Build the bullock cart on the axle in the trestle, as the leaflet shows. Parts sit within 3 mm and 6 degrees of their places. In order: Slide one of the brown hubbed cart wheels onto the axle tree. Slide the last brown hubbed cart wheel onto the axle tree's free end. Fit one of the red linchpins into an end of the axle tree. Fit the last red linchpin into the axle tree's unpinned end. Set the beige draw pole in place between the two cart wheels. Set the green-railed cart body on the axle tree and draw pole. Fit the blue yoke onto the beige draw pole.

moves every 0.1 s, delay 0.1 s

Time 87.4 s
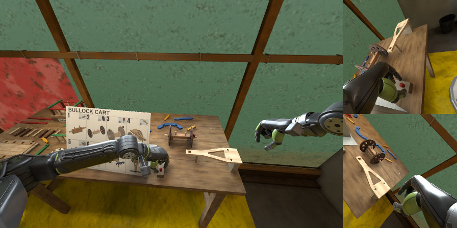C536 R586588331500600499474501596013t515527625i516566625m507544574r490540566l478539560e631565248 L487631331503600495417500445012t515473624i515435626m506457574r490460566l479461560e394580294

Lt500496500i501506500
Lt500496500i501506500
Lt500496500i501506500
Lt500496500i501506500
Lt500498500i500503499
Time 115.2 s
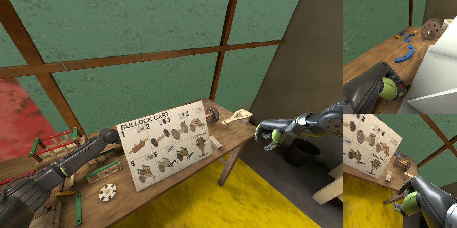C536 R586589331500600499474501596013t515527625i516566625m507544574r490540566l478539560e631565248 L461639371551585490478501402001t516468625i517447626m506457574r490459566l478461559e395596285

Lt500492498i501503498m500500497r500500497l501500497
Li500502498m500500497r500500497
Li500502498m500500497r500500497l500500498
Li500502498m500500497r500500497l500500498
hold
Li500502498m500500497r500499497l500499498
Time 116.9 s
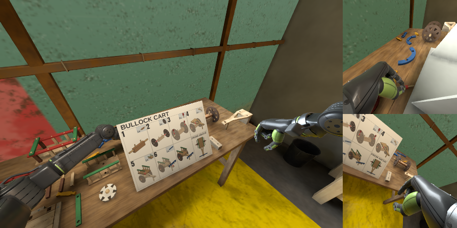C536 R586589331500600499474501596013t515527625i516566625m507544574r490540566l478539560e631565248 L458633372551585490478501402000t515463624i517449625m507457570r490460562l479461557e394593286

Lt500495500
L500500499t500497500
L500500499t500500499i499499500
L501500499500501501500t500505500i499494501
L501501499500502501500t500510500i498488501
L501501499501503501500t500510500i499489500
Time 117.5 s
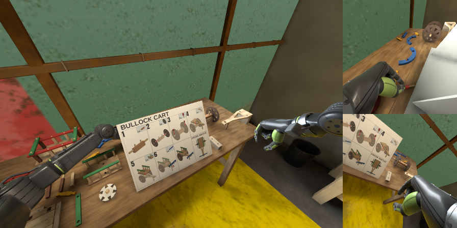C536 R586589331500600499474501596013t515527625i516566625m507544574r490540566l478539560e632565248 L458633372550586489478501403000t515462624i516446626m507457574r490460566l479461559e394593286

L501501499i499493499
L501501499500502501500
L501501499500502501500
L501501499500502500500
L501501499500502500500
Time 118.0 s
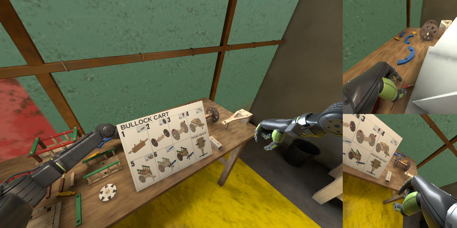C536 R586589331500600499474501596013t515527625i516566625m507544574r490540566l478539560e631565248 L458634372549587488473501404010t515471624i515436625m507457574r490460566l479461559e395593287

L501500499500503501500
L502500499501503501500
L502501499501502501500
L501502498500502501500
L501501499500502501500
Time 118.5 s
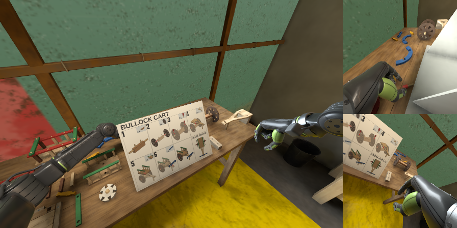C536 R586589331500600499474501596013t515527625i516566625m507544574r490540566l478539560e631565248 L459634372547587486469502405010t515471624i515436625m507457574r490460566l479461559e396593287

L501501499500502500500
L501501499500502500500
L501501499501502501500
L501500499501502501500
L501500499500502501500
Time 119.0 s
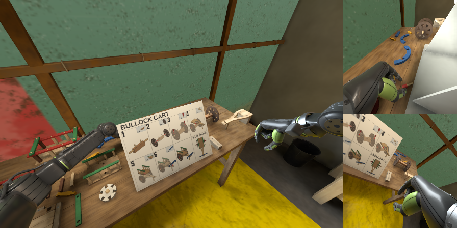C536 R586589331500600499474501596013t515527625i516566625m507544574r490540566l478539560e631565248 L459635372545588484465501406010t515471624i515436625m507457574r490460566l479461559e397593288

L501501499500502501500
L501501499500502501500
L501501499501502500500
L501501499501502500500
L501501499500502501500
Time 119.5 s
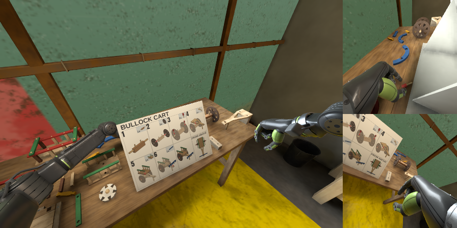C536 R586589331500600499474501596013t515527625i516566625m507544574r490540566l478539560e631565248 L459635372544588483462501408010t515471624i515436625m507457574r490460566l479461559e397593289

L501500499500502501500
hold
hold
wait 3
L502504498500499500500
L504507497500498500500
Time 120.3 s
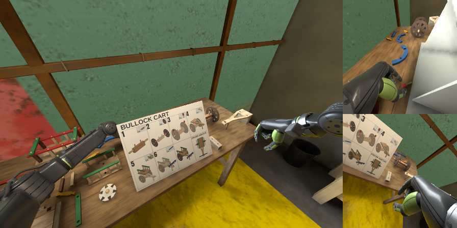C536 R586589331500600499474501596013t515527625i516566625m507544574r490540566l478539560e631565248 L460635372542589482459501409010t515471624i515436625m507457574r490460566l479461559e398593290

L503508497
L501506499
hold
hold
hold
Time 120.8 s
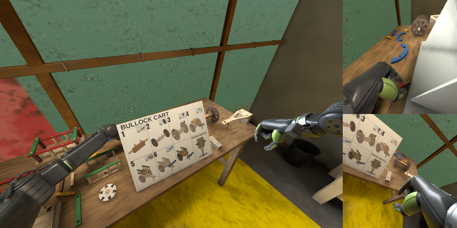C536 R586589331500600499474501596013t515527625i516566625m507544574r490540566l478539560e631565248 L461638371543589483461501408010t515471624i515436625m507457574r490460566l479461559e398595289

hold
hold
L500499499
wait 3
Lt500494500i501505500
hold
Li501505500
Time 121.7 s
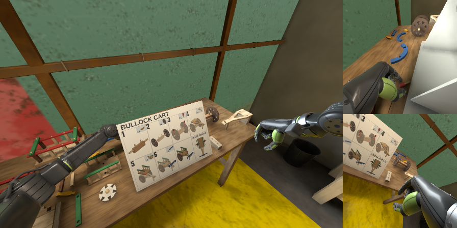C536 R586589331500600499474501596013t515527625i516566625m507544574r490540566l478539560e631565248 L461638371543589483461501408006t515469624i516438626m507457574r490460566l479461559e398594289

Lt500499500i500502500
Lt500498499i500503499m500500499r500499499l500500499
Lt500497500i500502500m499500500r500500501l500500501
Lt500498499i500503499m500500499r500500499l500500499
Lm500500498
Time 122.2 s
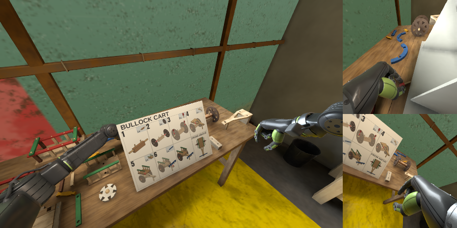C536 R586589331500600499474501596013t515527625i516566625m507544574r490540566l478539560e631565248 L461638371543589483461501408000t515464624i516442625m506457574r490460566l479461560e398594289

Lt500498499i500503499r500500498l500500498
Lm500500498r500499498l500499498
Li500501500
hold
Lm500500499
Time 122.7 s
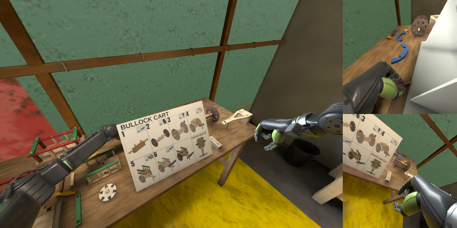C536 R586589331500600499474501596013t515527625i516566625m507544574r490540566l478539560e631565248 L461638371543589483461501408000t515464624i516443625m506456571r490459563l479460557e398594289

L500501500500502500500r500500499
L500501501500505500500
L500500501500508501500
L500500501501510502500
L501500501501510502500
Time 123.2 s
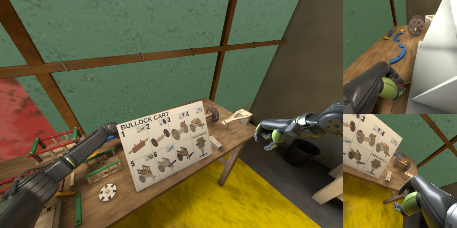C536 R586589331500600499474501596013t515527625i516566625m507544574r490540566l478539560e631565248 L461638372540589479453501412000t515464624i516443625m506456571r490459562l479460557e400594291

L501500502501510501500
L501500502501510501500
L500501501501510502500
L500501501502510502500
L501501501502510502500
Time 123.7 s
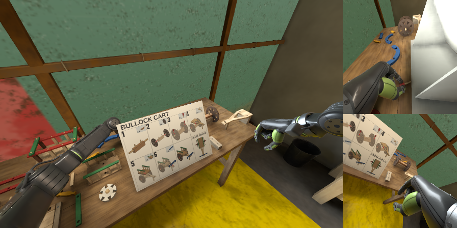C536 R586589331500600499474501596013t515527625i516566625m507544574r490540566l478539560e631565248 L460638373532591474436501423000t516464624i516443625m506456571r490459562l479460557e406593297

L502500501501510501500
L501500500501510501500
L501500500502510502500
L501501500502510502500
L502500500501510501500
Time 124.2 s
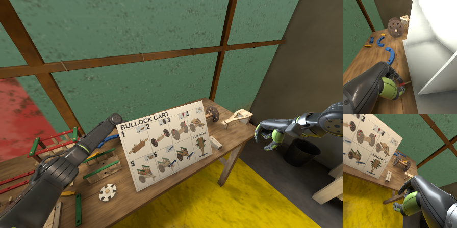C536 R586589331500600499474501596013t515527625i516566625m507544574r490540566l478539560e631565248 L461638373525593471424501435000t516464624i516443625m506456571r490459562l479460557e411591301

L502500500501509501500
L502500499502509501500
L501501499502510501500
L501501499502511501500
L502500499502510501500
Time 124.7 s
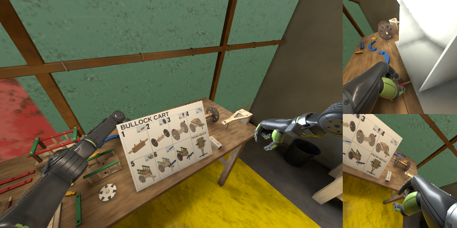C536 R586589331500600499474501596013t515527625i516566625m507544574r490540566l478539560e631565248 L461638374518594470413501451000t516464624i516443625m506456571r490459562l479460557e417588305

L502500499502509501500
L501501499502508501500
L501501499501506501500
hold
L500500499500501500500
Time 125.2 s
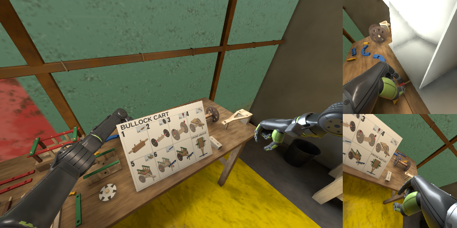C536 R586589331500600499474501596013t515527625i516566625m507544574r490540566l478539560e631565248 L462638374512595470407500464000t516464624i516443625m506456571r490459562l479460557e423585309

hold
hold
Lt499499500
Lt501500500i500501500
Lt500502500i500498500
